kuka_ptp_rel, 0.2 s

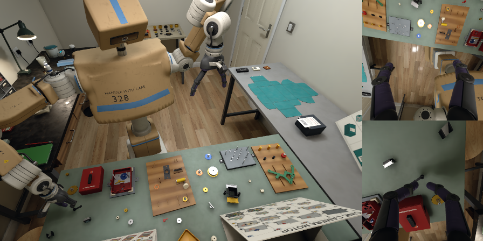R joints 91 60 -120 100 -61 -5 -111, 337 -423 63, 0 0 -100, -49 -87 0, 16, tips 0 -17 146, 0 16 146. L joints 165 28 -129 106 -84 61 -123, 297 280 478, 0 0 -100, 0 -100 0, 126, tips 0 75 146, 0 -74 147. Torso joints 587. Base. Camera 794 -52 888, -65 27 -71, 39 92 -1

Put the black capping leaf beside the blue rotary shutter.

R: PTP_REL {A1 -0.07, A2 -0.28, A3 0.06, A4 0.01, A5 -0.01, A6 -0.04, A7 0.30}
R: GRIP(16.8)
